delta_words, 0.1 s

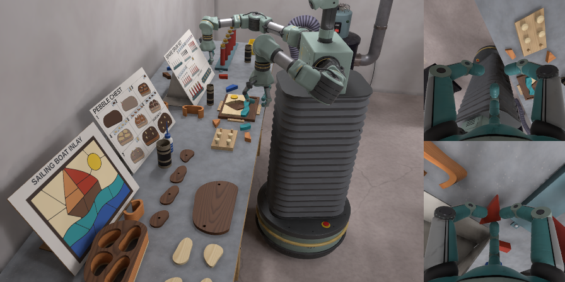R -27 942 2257, 0 100 0, 100 0 -5, 23, tips 0 -22 132, 16 9 132, -17 10 132. L 191 757 1407, 1 100 0, -99 1 12, 37, tips 0 27 133, 23 -14 133, -23 -13 132. Base. Camera 981, 0 55 83, 100 0 0

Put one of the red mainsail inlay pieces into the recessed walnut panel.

R right 4 up 68 near 4 close 4t500501499i499499499m502499499 L right 0 open 1t500499500i500500500m500500500 B500500500
